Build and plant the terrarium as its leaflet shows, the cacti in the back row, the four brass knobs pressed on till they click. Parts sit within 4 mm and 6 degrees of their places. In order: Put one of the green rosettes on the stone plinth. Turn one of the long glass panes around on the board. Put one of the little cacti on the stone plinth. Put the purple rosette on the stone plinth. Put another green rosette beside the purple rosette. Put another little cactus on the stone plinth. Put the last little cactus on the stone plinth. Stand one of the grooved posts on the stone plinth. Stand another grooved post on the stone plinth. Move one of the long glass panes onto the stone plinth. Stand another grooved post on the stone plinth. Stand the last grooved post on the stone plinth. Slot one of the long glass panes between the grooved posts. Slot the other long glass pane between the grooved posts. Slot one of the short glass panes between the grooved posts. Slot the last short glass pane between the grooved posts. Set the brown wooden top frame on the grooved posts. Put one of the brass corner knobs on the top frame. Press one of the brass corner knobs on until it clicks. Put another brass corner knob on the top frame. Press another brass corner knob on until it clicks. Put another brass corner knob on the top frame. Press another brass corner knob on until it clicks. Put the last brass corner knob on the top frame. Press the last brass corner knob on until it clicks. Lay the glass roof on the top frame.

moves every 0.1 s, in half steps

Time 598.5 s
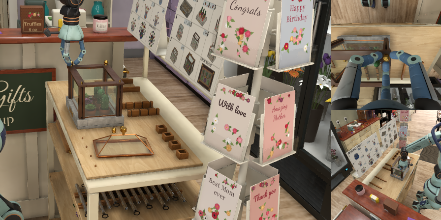C522 R417636700499600499517501599021t500482646i517509646m484510647e360530653

R500496500
R500486500
R500480500
R500482500503500500500i501501501
R500486500
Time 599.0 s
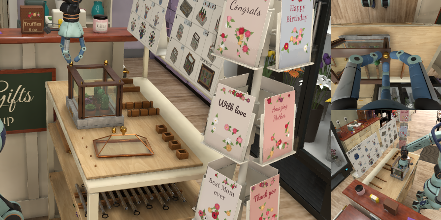C522 R416633700499600500517500599023t500481646i517510646m483510647e358530652

hold
hold
hold
Rt500504501i495497500m504497500
hold
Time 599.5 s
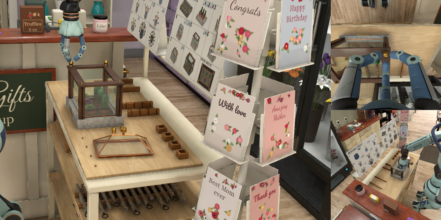C522 R417632700499600500517500599019t500483647i516509647m484509647e358530651

Rt500505500i495497500m505497500
Rt500506500i495497500m505497500
Rt500506500i495497500m505497500
Rt500505500i495497500m505497500
Rt500506500i494497500m505497500
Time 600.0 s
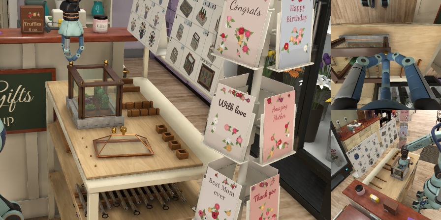C522 R417632700499600500517500599003t500491647i508505647m492505647e358530651

Rt500506500i494497500m505497500
R500504500t500504498i494497497m505497497
R500512500t500506497i493495496m507496496
R500520500m507496496
R499522499t500508496i490494495m510495495
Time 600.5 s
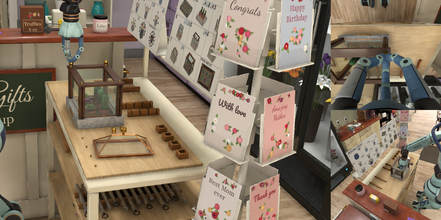C522 R417634700500600500517500599000t500493647i506503647m493503647e358530652

R499524499
hold
R500524497
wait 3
R499514499t500506497i492496496m508496496
R499506499t500498499i500500498m501500498
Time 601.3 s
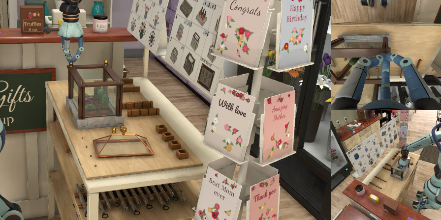C522 R416634700500600501517499599000t500493647i506504647m493503647e358530652

R500510500t500490499i508505499m493505499
R500516500t500488500i511506500m490507500
R500518500t500490500i512507501m489507501
R500514500i507504501
R500508500i502501500m498501500
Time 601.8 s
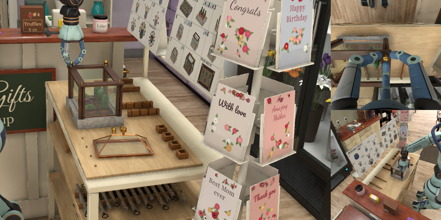C522 R417637700499600500517500599024t500480646i518510647m483510646e359530653

hold
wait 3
Rt500504500i496497500m504498500
hold
Rt500504500i495498500m504498500
Rt500504500i495498500m504497500
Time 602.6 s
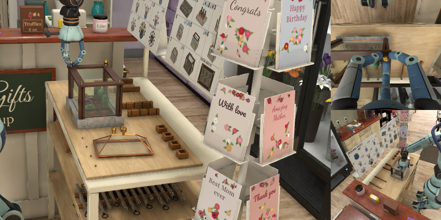C522 R417637700499600500517500599016t500484646i514508647m486508647e359530653

Rt500504500i495497500m504497500
Rt500502499i496498498m504498498
Rt500508496i488493493m512493493
Rt500514492i481489487m519489487
Rt500516491i479488485m521488486
R500494500
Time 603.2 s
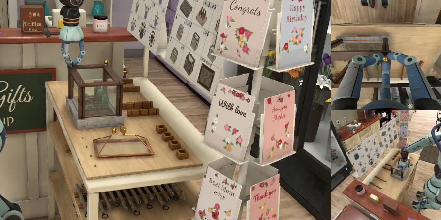C522 R417637700499600500517500599011t500486646i512506646m488507646e360530653

R500492500
Ri480489487
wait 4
R499502499
R499504499
R500504500
